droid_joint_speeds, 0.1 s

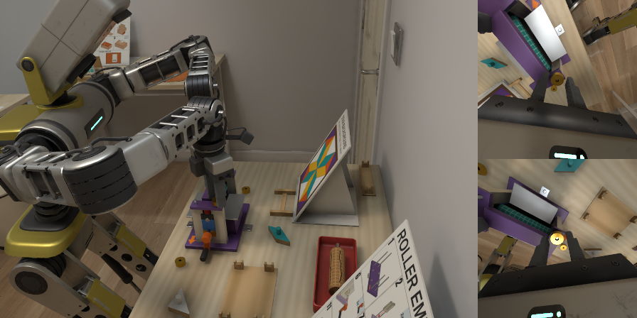R joints 109 37 -101 110 104 -86 36, 401 -123 944, 0 0 -100, 57 -82 0, 34. L joints 105 21 -94 107 104 -87 -57, 369 23 944, 0 0 -100, -61 79 0, 34. Torso joints 336. Base. Camera 535 -863 1456, -9 87 -49, 100 5 -8

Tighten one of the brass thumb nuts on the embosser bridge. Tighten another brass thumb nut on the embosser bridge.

[-0.13, 0.01, 0.16, 0.00, -0.07, -0.12, -1.94, 0.69, 0.17, -0.01, -0.18, 0.01, 0.12, 0.16, 2.11, 0.69, 0.000, 0.000, 0.000, 0.00]
